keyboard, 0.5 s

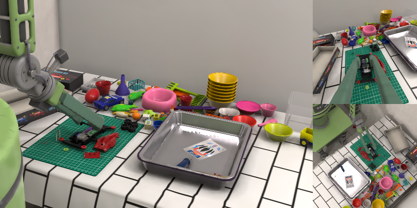R -159 543 1068, 36 67 65, 87 0 -49, 41. Camera 602, 2 42 91, 100 -5 0

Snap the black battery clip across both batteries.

> d1 f20 x9
